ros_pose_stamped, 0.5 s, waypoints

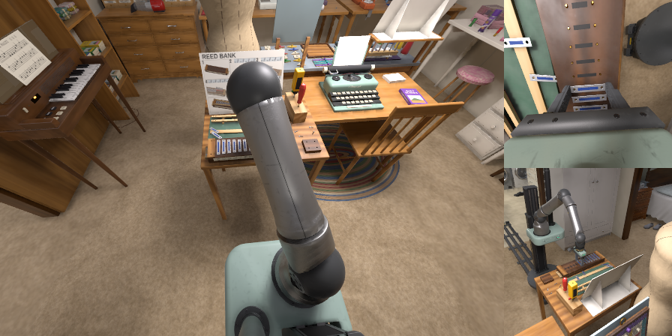R 585 72 814, 0 -1 -100, -100 0 0, 66. Camera 4 143 1452, 57 -5 -82, -10 -100 0
pose: {position: {x: 0.5851, y: 0.0715, z: 0.8144}, orientation: {x: 0.706, y: -0.708, z: 0.001, w: 0.003}}
gripper: {position: 0.0660}

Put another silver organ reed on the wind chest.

pose: {position: {x: 0.5851, y: 0.0714, z: 0.8129}, orientation: {x: 0.709, y: -0.705, z: 0.002, w: 0.003}}
gripper: {position: 0.0810}
